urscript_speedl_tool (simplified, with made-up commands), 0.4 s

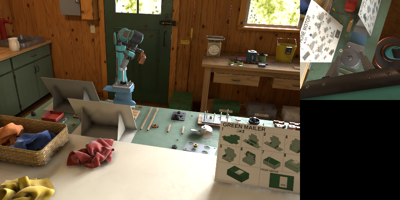R -182 571 1842, -41 90 -13, -30 1 95, 55. Base. Camera 967, 1 41 91, 100 -2 0

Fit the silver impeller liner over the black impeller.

speedl(in_tool([-0.048, 0.000, 0.103, 0.00, 0.00, 0.00]), a=5)
rq_move(150)
set_base([0.000, 0.000, 0.000])
